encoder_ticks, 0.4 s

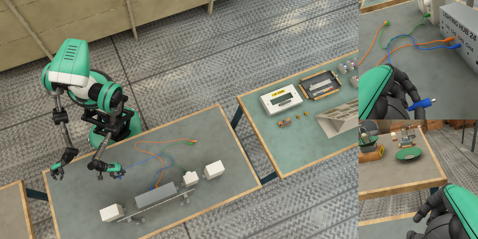R joints 44 -12 -47 78 -32 -95 124, 597 55 166, 67 23 -71, 35 -94 3, 6, tips 15 32 125, 16 62 125, 6 44 74, -10 40 66, -21 39 59. L joints 21 -4 9 103 -58 -114 109, 430 401 88, 29 32 -90, 72 -69 -1, 1, tips 18 -34 107, 19 -56 108, 7 -44 65, -10 -42 57, -22 -41 52. Torso joints 323. Base. Camera 574 905 1948, -34 -14 -93, -37 93 -1
2552,1915,1510,2934,1685,961,3453,6,15,32,125,16,62,125,6,44,74,-10,40,66,-21,39,59,2290,1997,2150,3216,1386,745,3292,1,18,-34,107,19,-56,108,7,-44,65,-10,-42,57,-22,-41,52,323,0,0,2048

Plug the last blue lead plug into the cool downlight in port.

2551,1914,1508,2935,1683,959,3454,6,15,32,125,15,62,125,6,44,73,-10,40,66,-21,39,59,2288,1998,2152,3219,1387,746,3291,0,18,-38,105,20,-52,106,7,-45,65,-10,-42,57,-21,-42,52,323,47,-56,2049
